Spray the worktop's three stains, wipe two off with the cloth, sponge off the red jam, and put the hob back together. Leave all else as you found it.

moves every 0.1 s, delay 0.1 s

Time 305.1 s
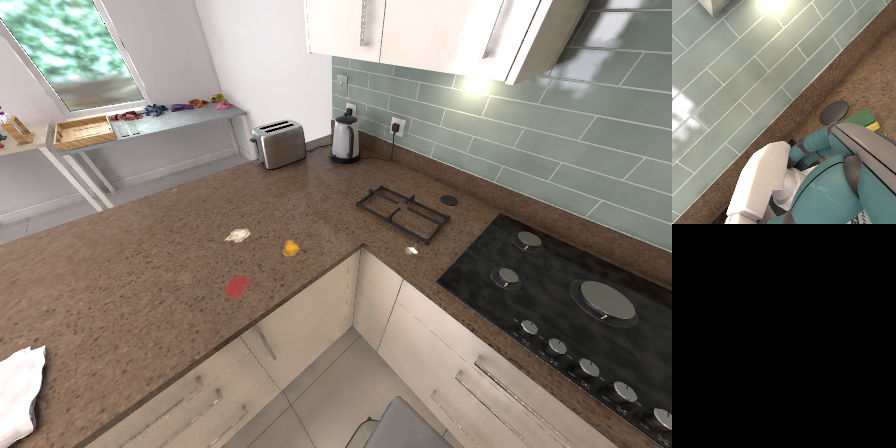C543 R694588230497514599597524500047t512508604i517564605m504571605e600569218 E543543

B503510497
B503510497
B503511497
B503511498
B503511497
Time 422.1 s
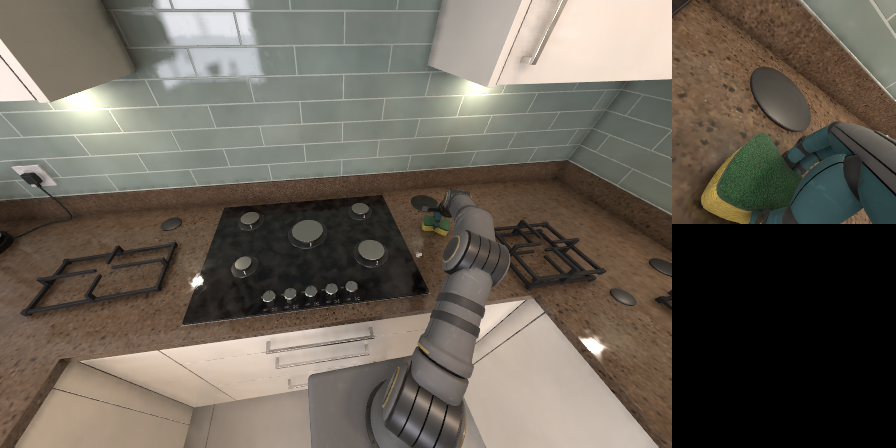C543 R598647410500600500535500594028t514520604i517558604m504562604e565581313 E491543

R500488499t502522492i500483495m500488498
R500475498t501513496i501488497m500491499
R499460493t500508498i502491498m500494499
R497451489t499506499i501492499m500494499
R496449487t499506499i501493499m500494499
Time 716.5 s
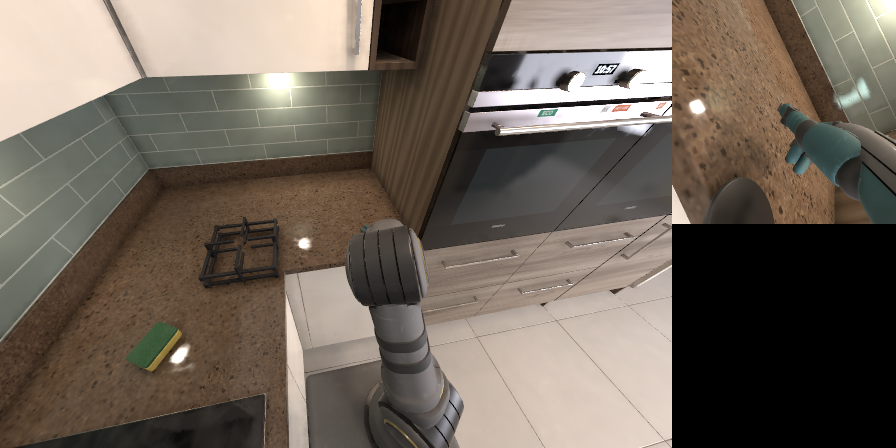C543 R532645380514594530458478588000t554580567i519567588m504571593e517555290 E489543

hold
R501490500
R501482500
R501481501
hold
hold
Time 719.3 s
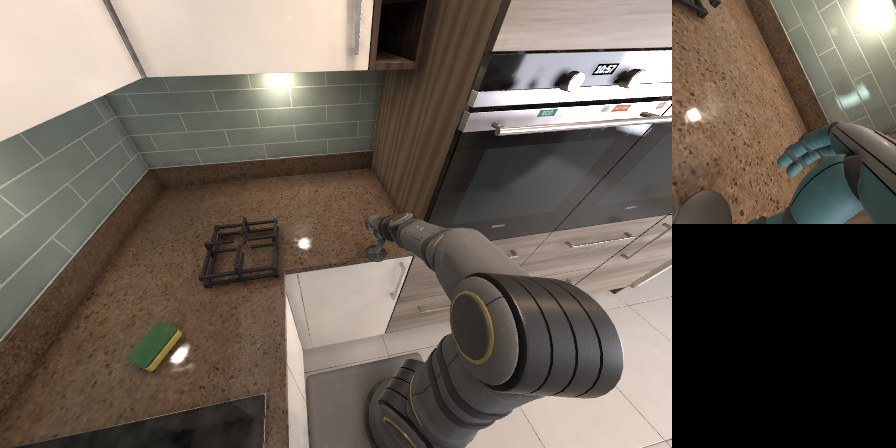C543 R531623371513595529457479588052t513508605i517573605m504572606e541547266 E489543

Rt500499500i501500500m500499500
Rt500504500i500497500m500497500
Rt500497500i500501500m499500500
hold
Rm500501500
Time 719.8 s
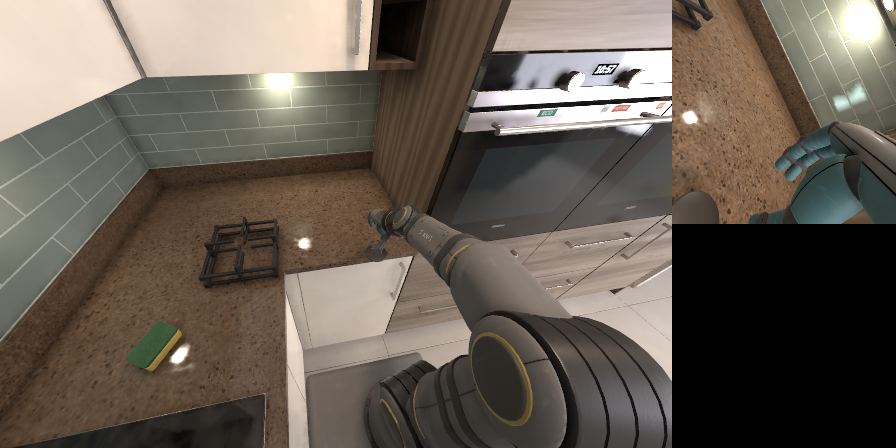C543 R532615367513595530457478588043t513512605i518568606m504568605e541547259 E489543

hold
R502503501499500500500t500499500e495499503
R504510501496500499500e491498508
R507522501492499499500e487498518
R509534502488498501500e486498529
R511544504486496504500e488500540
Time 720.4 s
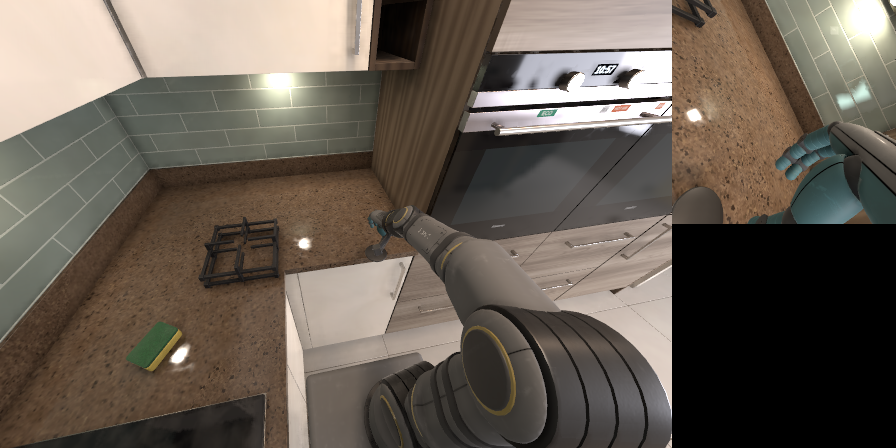C543 R533619367514596525457483589046t513510605i518569606m504569605e538547263 E489543

R512549506487495509500e494503548
R511548508491495513500e501506550
R510542511495496515500e509509546
R509532511499498514500e513509538
R507521510501499511500e512508526
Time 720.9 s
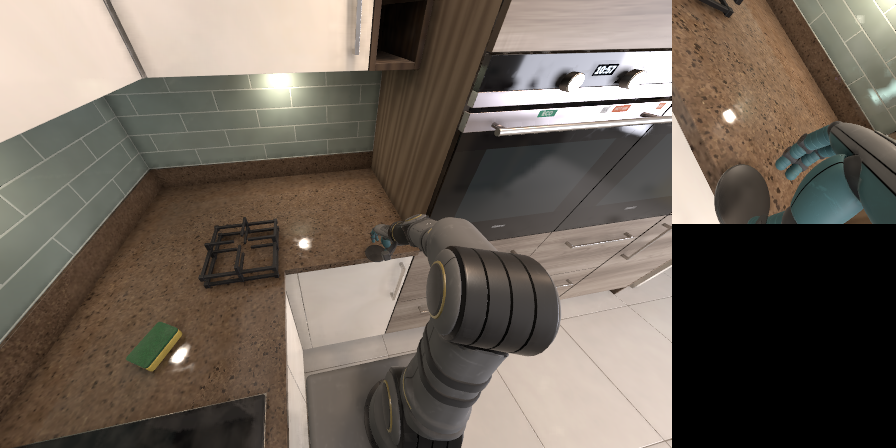C543 R536636369503599512454491588046t513510605i518569606m504569605e537548277 E489543

R505511506502500507500
R502505503
hold
hold
hold
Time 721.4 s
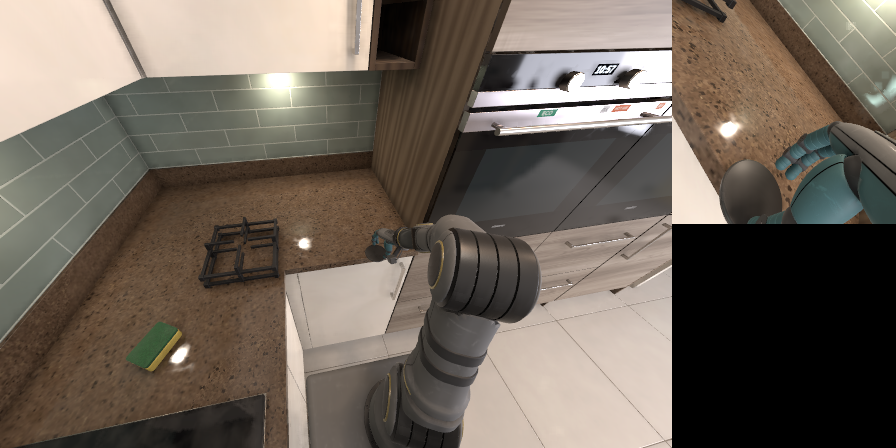C543 R538641371493599513454485588046t513510605i518569606m504569605e540550284 E489543

hold
hold
R500499501
hold
hold
R500500501
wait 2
R501511500503500501500
R502520499506500503500
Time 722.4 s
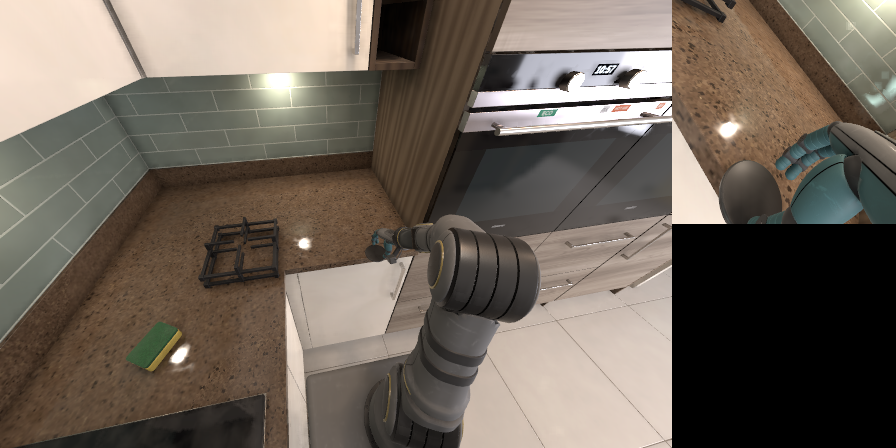C543 R538641371493599514454484587046t513510605i518569606m504569605e540550284 E489543

R503523497512500507500
R503519496517500509500
R504513495522500511500
R505510495524501511500
R505509496525501511500
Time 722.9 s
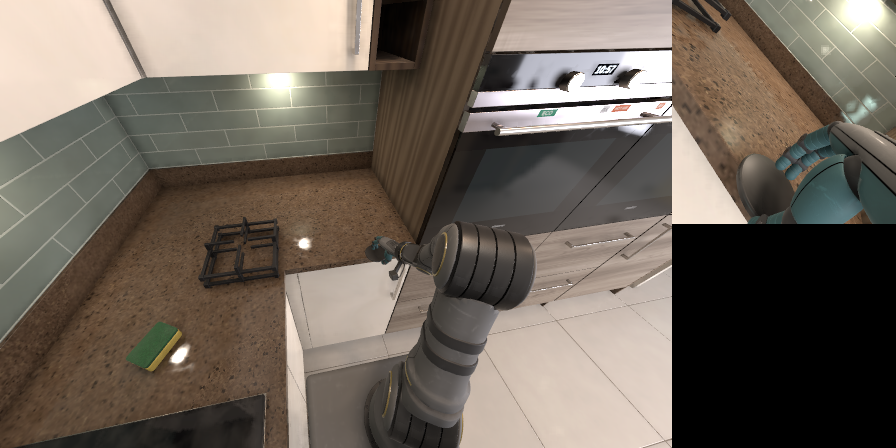C543 R538648370483594530456465583046t513510605i518569606m504569605e543552289 E489543

R506509496524501512500
R505508496524501512500
R504507496524501512500
R503505497524501512500
R502504498524501512500
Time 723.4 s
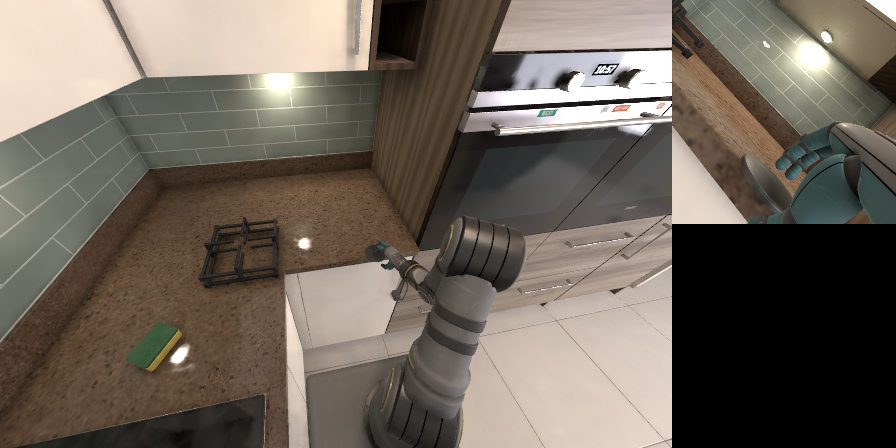C543 R539650369469576558465435567046t513510605i518569606m504569605e551559299 E489543

R502503499524500512500
R501502500524500512500
R500502500524500512500
R500501500523500512500
R500501500517500509500
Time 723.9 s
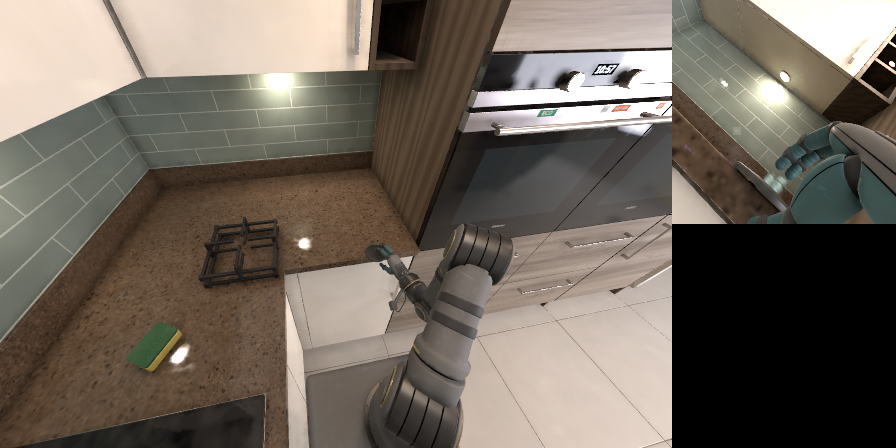C543 R539651370459549577477413543046t513510605i518569606m504569605e561572309 E489543

hold
hold
hold
hold
hold
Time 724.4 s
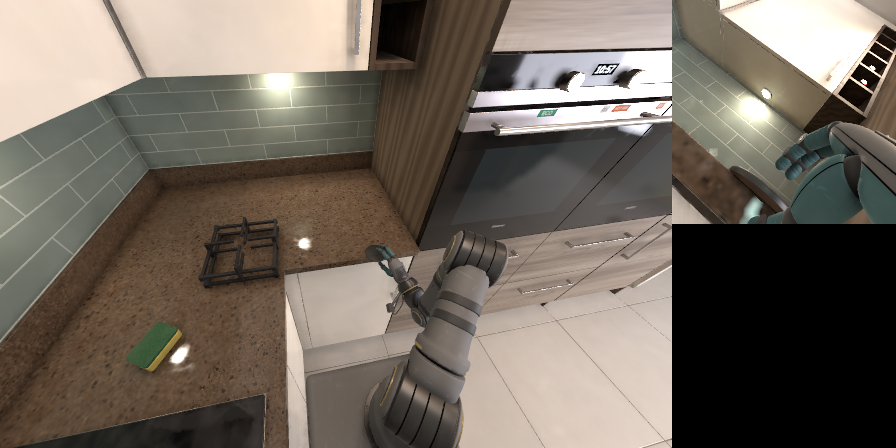C543 R539650370457536582483407532046t513510605i518569606m504569605e564581313 E489543

Rt500505500i500495500m500495500
hold
Ri500495500m500495500
Rt500504500i500494500m500495500
Rt500504500i500494500m500495500
Rt500504500i500494500m500495500
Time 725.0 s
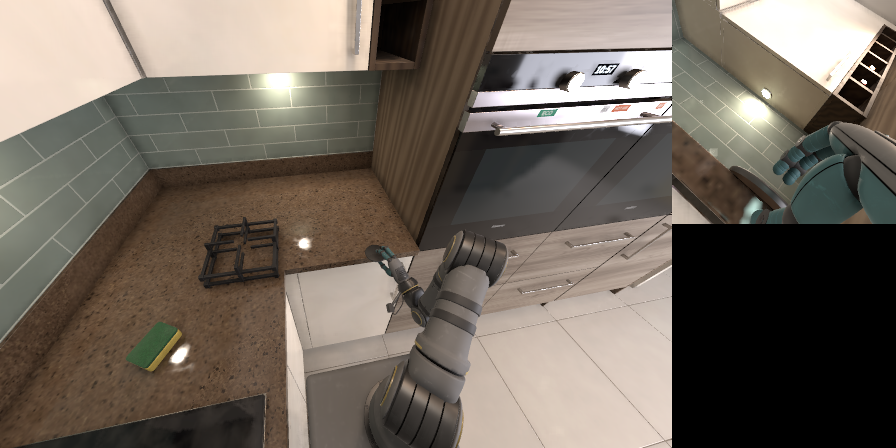C543 R539650370457537582483407532032t513516605i517560606m504561605e564581313 E489543

Rt500505500i500494500m500495500
Rt500505500i500494500m500495500
Rt500505500i500493500m500495500
Rt500505500i500493500m500495500
Rt500505500i500493500m500495500
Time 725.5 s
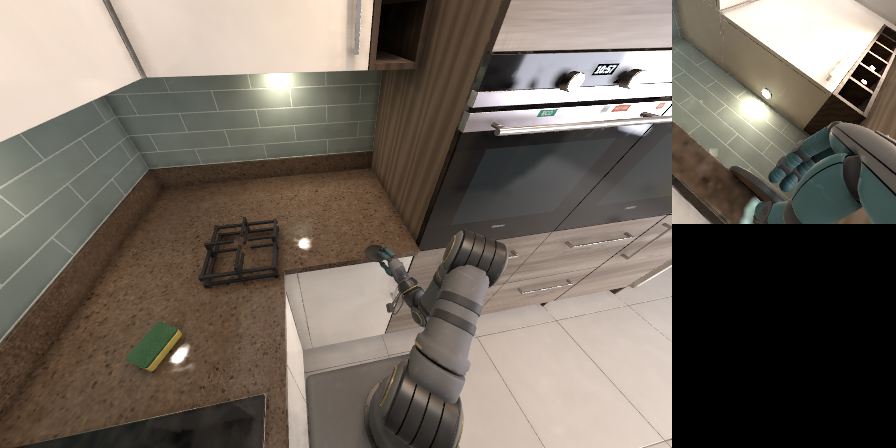C543 R539650370457537582483407532018t513522605i517552606m504554605e564581313 E489543

Rt500505500i500493500m500495500
Rt500501500i500493499m500495500
Rm500495500
Ri500498499m500495500
Rm500495500
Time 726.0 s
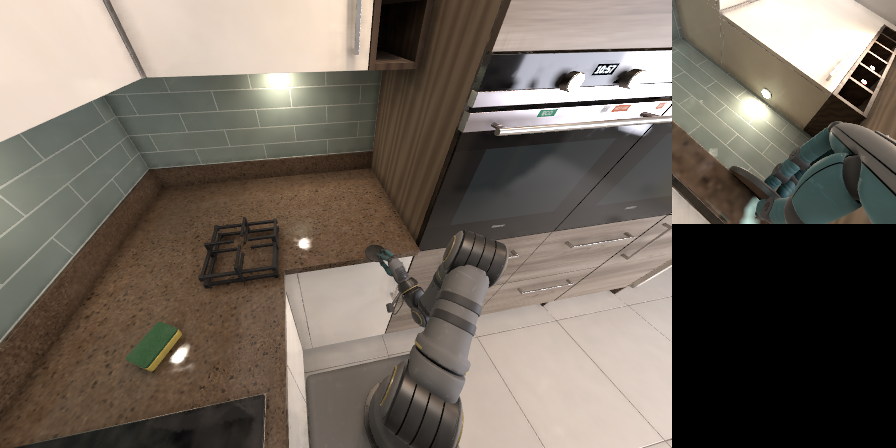C543 R539650370457536582483407532009t513524605i518545606m504546605e564581313 E489543

Rt500509498i500494498m500499499
Rt501518494i499488495m500497497
Rt502525490i498483493m500494496
Rt503525490i498482492m500493496
R500496501
R499488503
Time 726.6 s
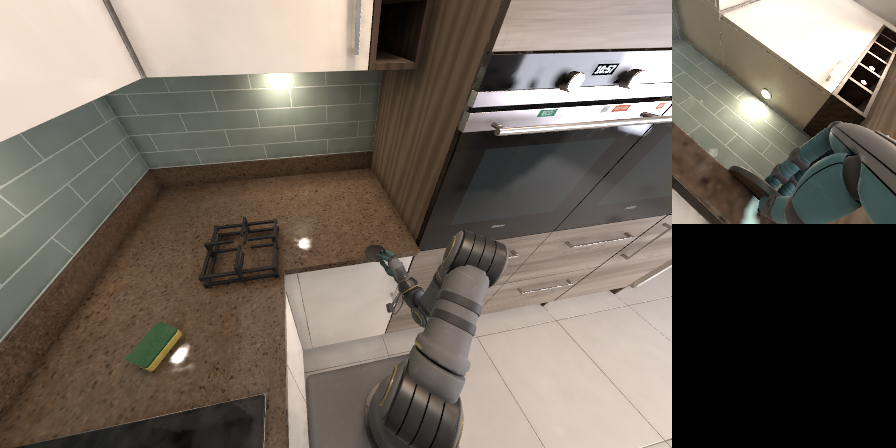C543 R539650370457536583483407532005t513527604i518544606m503545605e564581313 E489543

R498479504499500499500
R497470505497500498500
R497462506493500497500
R497456507488500494500
R497452507485500493500
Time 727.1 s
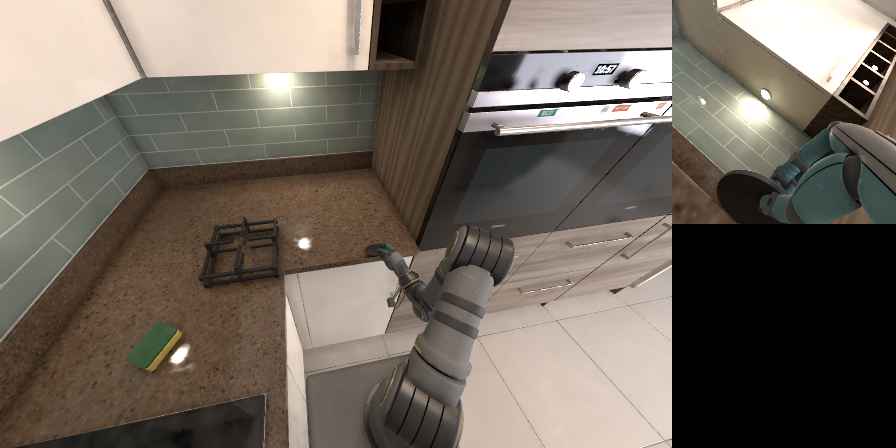C543 R538643371457539581481408534002t513529604i517543606m503544604e561572309 E489543

R496451506484500492500
R497459504487501493500
R498473503491501495500
Rt502522491i499482491m501495497
hold
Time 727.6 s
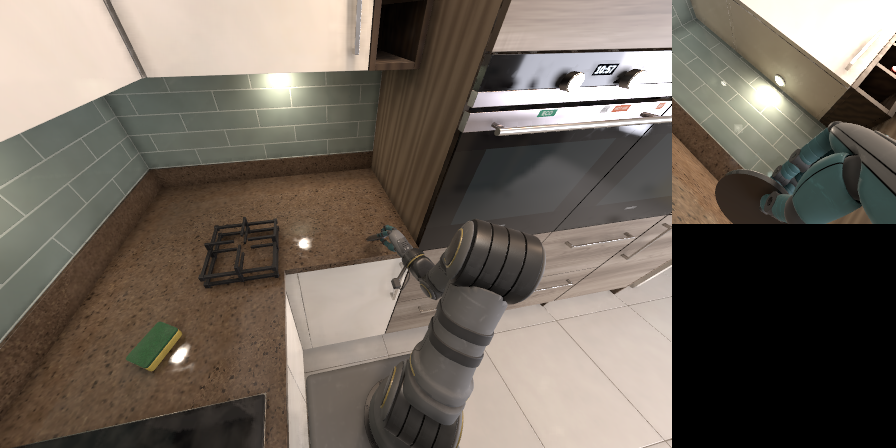C543 R537627373462558573473418551002t513529604i517543606m503544604e549554290 E489543

hold
R501499500
hold
E506500
E524500
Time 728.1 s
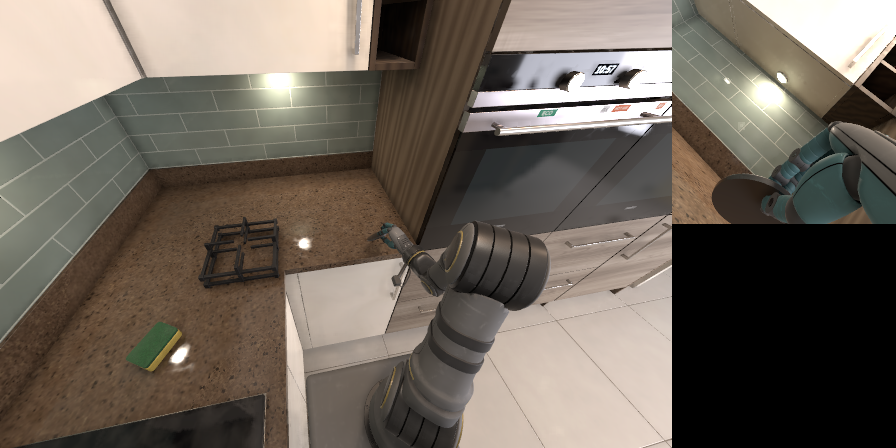C543 R537626373463559572473419552002t511529604i518543605m504545605e548553290 E489543

E553500
Rt505521491m500493496 E586500
E616500
E641500
E657500
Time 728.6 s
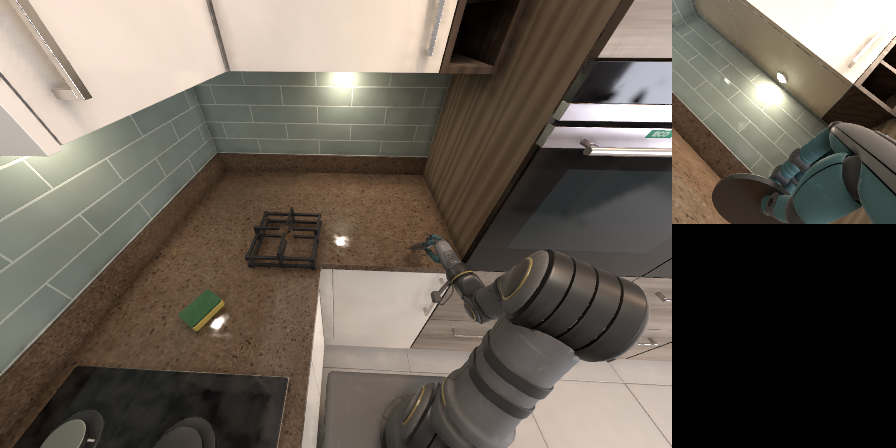C543 R577626357485558580489419557002t512529604i518543605m503545604e564553274 E506543

E665500
E663500
E652500
E631500
E603500
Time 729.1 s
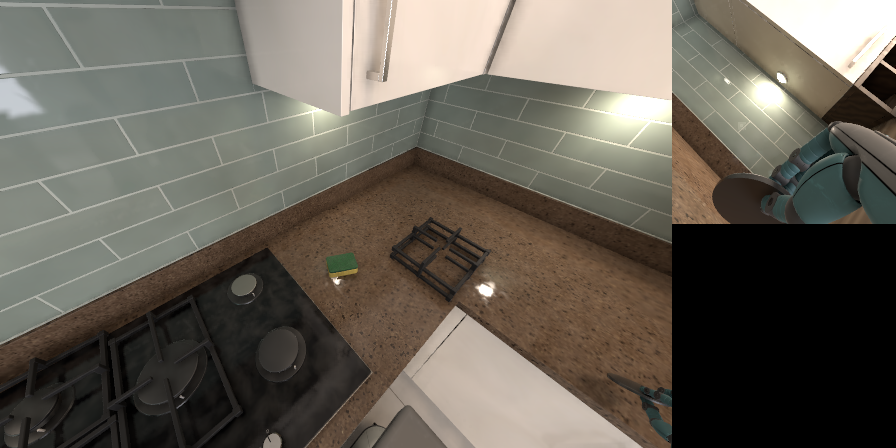C543 R648626259548558565535419547002t512529604i518543605m503545604e578553212 E554543

E569500
hold
hold
hold
hold
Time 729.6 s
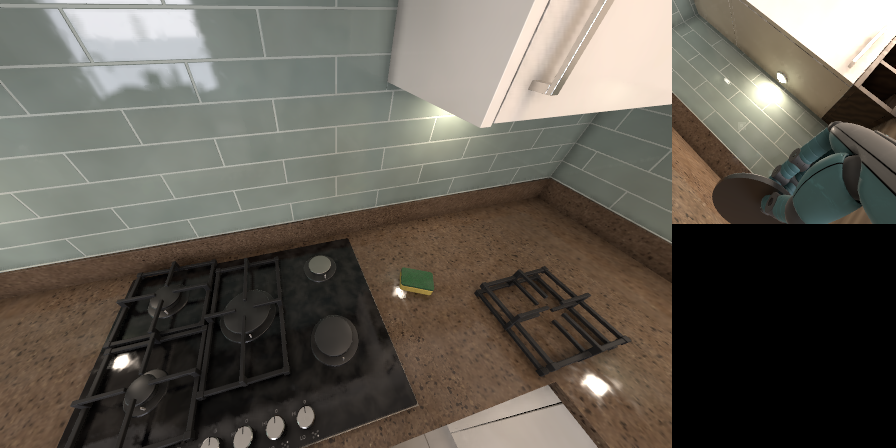C543 R650626203569558543550419531002t512529604i518543605m503545604e568553185 E575543

hold
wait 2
R496492513500495500500
R491485528500491501500
R485477544499485501500
R481473555499482502500
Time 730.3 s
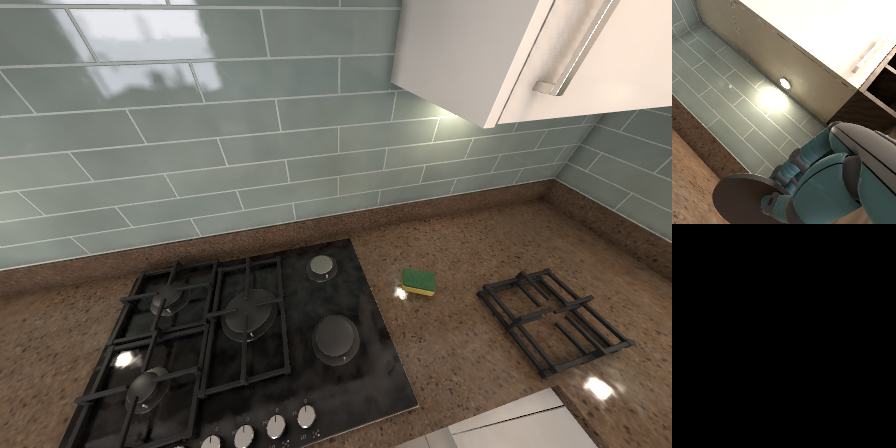C543 R648624206567559546548419533002t512529604i518543605m503545604e566553186 E575543

R477473561498480502500
R475475564498479502500
R472478565498479502500
R470481565498479502500t506521491i498482490m501494497
R468485565498480502500
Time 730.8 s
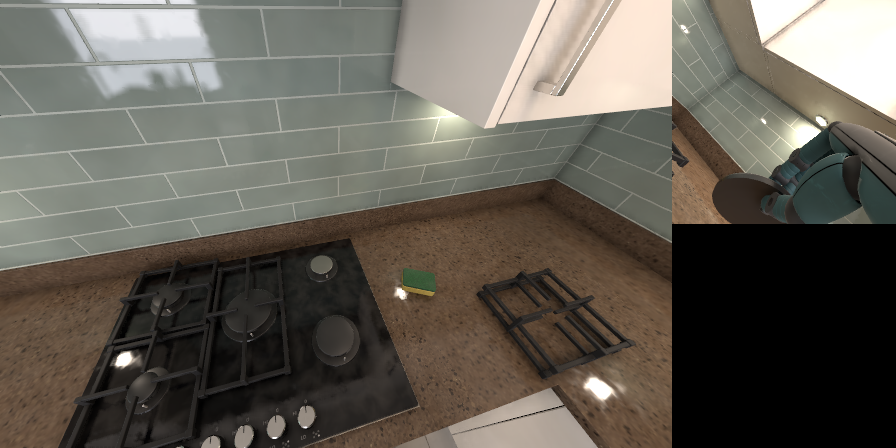C543 R637614233550562561539422548002t512529604i518543605m503545604e554548194 E575543

R467487565498480501500
R465489564498480501500
R463491564498479501500
R461493563498480501500
R460495562498480501500
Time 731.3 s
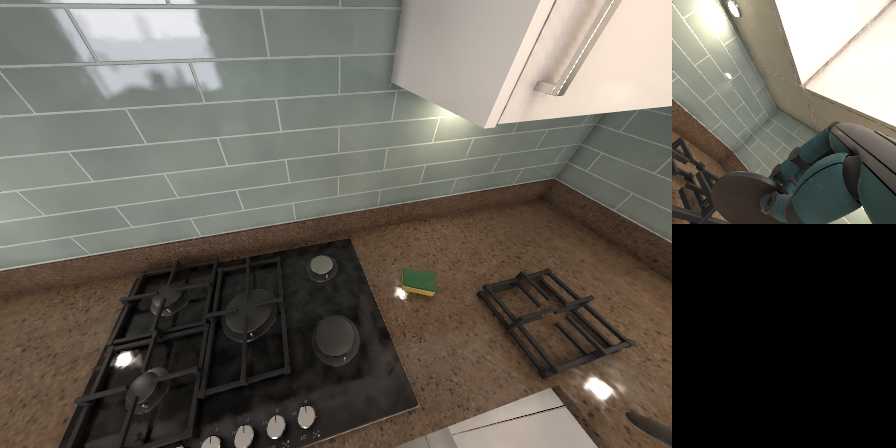C543 R625610255533565569527424558002t513529604i518543605m503545604e548547198 E575543

R458496561498480501500
R457496560498480501500
R455497559498481501500
R453498558498481501500
R452499556498481501500
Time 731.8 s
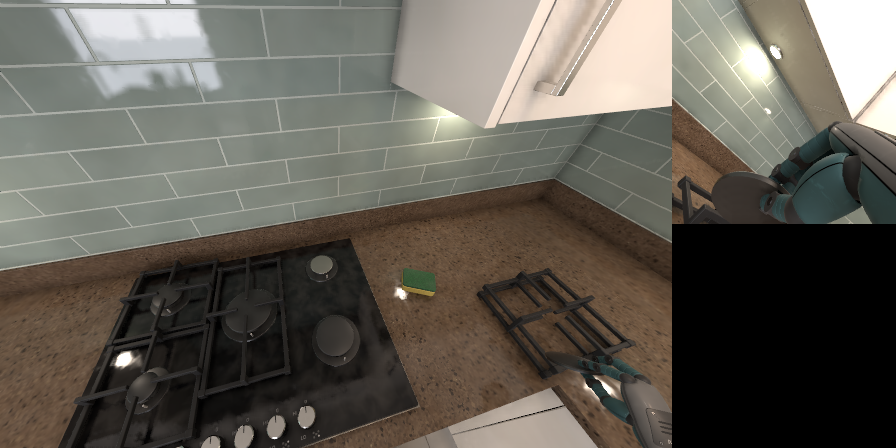C543 R608609279514567573512426566002t513529604i518543605m503545604e547547200 E575543

R450499555498481500500
R449499554498481500500
R447499553498482500500
R446500551498482500500
R445500550498482500500
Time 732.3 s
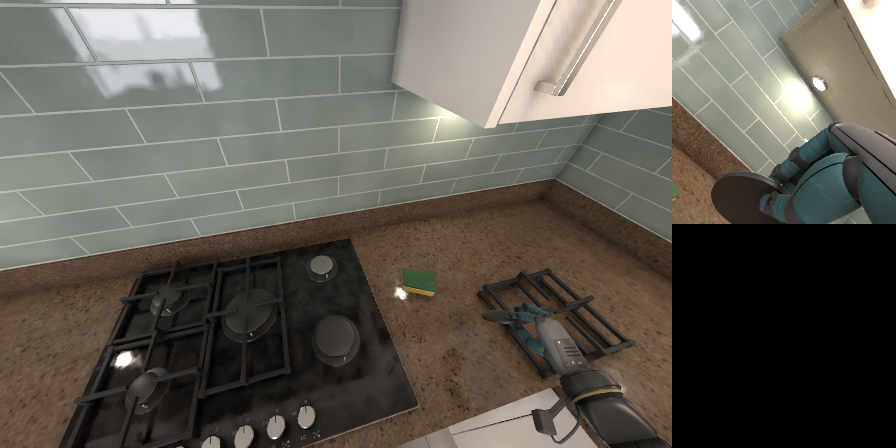C543 R588609300496570572496428569002t513529604i518543605m503545604e551548203 E575543

R444501548498482500500
R443502547498482500500e528509517
R441503545498482500500
R440504544498482499500
R439504542499482499500
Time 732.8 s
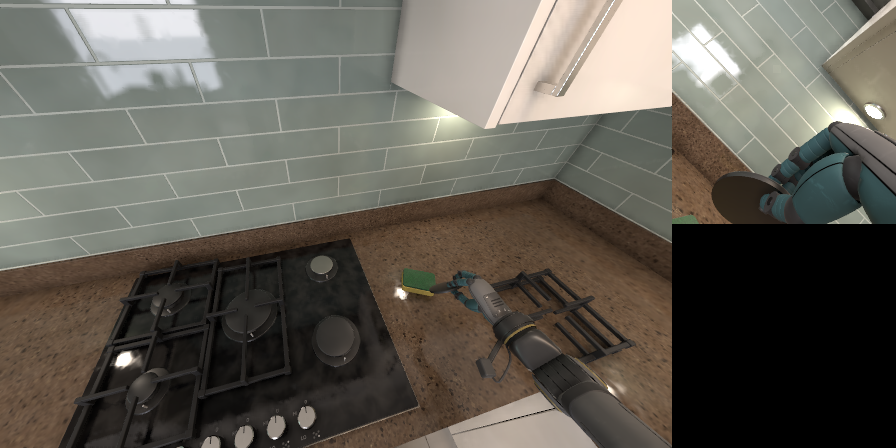C543 R565610318479572566479430569002t513529604i518543605m503545604e559551208 E575543

R438506541499482499500
R437508538499482499500
R437510537498482499500
R436512535498483499500
R435514533498483499500
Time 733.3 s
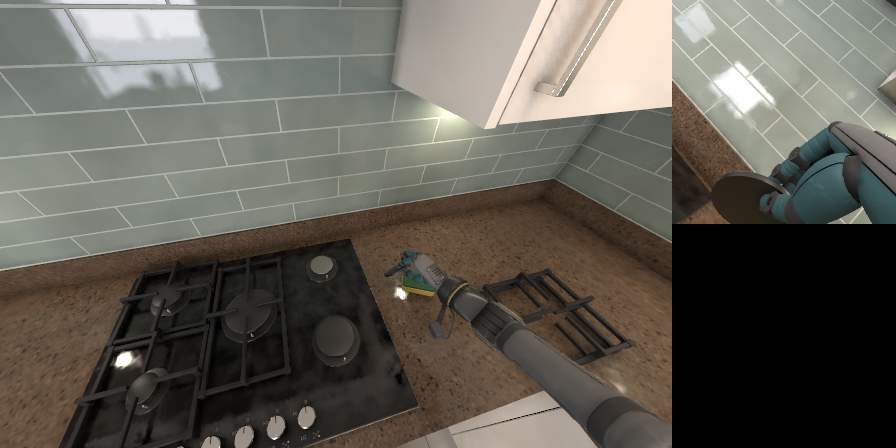C543 R540613334465574558462432563002t513529604i518543605m503545604e568558221 E575543

R434517531498483499500
R434519528499483499500
R434522526499483498500
R436523524499483498500
R442522520499485498500
